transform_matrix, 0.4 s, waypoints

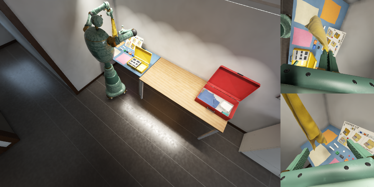R 467 -19 556, 55 66 -51, 76 -65 0, 110. L 515 185 721, 34 -2 -94, 94 0 34, 3. Base. Camera -978 -1316 1720, 44 27 -86, 54 -84 1
right matrix: 0.333 0.763 0.553 0.467 0.389 -0.646 0.657 -0.019 0.859 -0.004 -0.512 0.556; gripper: 0.110
left matrix: 0.005 0.939 0.343 0.515 1.000 0.000 -0.016 0.185 -0.015 0.343 -0.939 0.721; gripper: 0.003
base: 0.000 0.000 0.000

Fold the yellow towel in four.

right matrix: 0.333 0.763 0.553 0.466 0.388 -0.646 0.657 -0.019 0.859 -0.004 -0.511 0.557
left matrix: 0.008 0.939 0.344 0.514 1.000 -0.002 -0.016 0.185 -0.014 0.344 -0.939 0.721; gripper: 0.001
base: -0.050 -0.059 -0.027
